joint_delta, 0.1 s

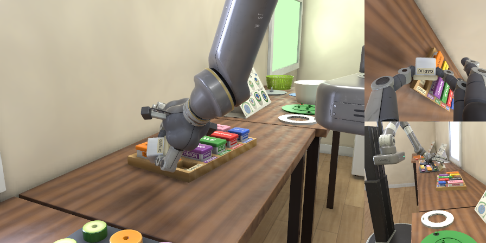R joints -92 49 -40 135 77 -27 41, 489 234 965, 78 -18 -61, 44 -54 72, 43, tips 0 -34 175, 30 95 176, 0 33 177, -30 95 176. Torso joints 857. Base. Camera -97 770 1220, 67 -70 -24, -72 -69 -2

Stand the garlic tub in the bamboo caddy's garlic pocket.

R473509470473604559285485t500520494i500500500m500468489r500500499
